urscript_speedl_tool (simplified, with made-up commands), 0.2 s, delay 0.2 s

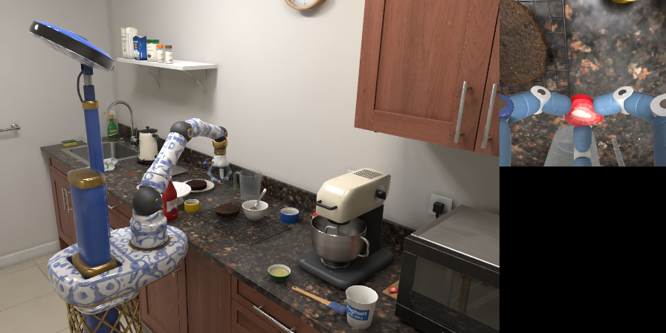R -140 743 2044, 0 100 -1, -20 1 98, 24, tips 0 -21 133, 17 10 133, -17 10 133. Base. Camera 871, 0 31 95, 100 -1 0

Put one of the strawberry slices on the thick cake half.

speedl(in_tool([0.000, 0.000, 0.000, 0.00, 0.00, 0.00]), a=5)
rq_move(219)
set_thumb([0.000, 0.000, 0.000])
set_index([0.000, 0.000, 0.000])
set_middle([0.000, 0.000, 0.000])
set_base([0.009, 0.212, 0.00])
